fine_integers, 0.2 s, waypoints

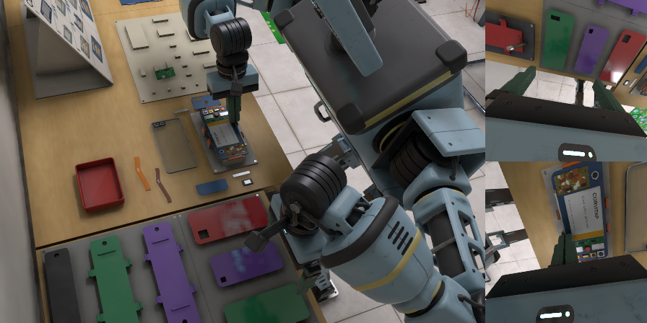R 322 -98 43, -4 20 -98, 100 0 -5, 1. L 392 327 152, 0 0 -100, 0 -100 0, 110. Base. Camera 654 612 867, -29 -55 -79, -93 35 9
32206,-9836,4257,-21018,-20833,-1698,145,39171,32719,15189,31410,8,-16,11000,0,0,0

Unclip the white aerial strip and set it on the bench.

32180,-9828,4476,-21345,-21201,-1045,263,39147,32678,15205,31407,5,-10,11000,7,-4,-1
